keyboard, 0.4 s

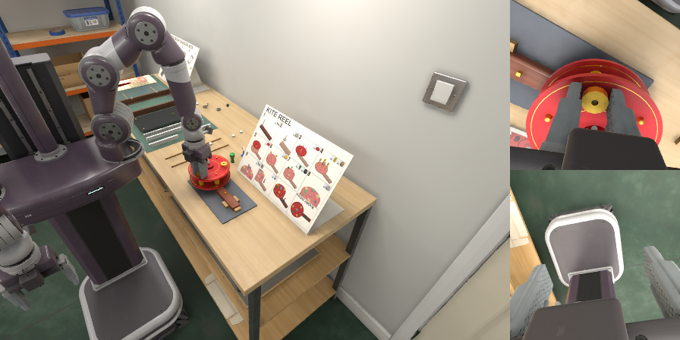R -494 656 334, 0 100 0, -80 0 -60, 94. L -199 657 783, 0 100 0, -82 0 57, 28. Base. Camera 755, 0 64 77, 100 0 0

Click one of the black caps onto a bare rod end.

L> z8
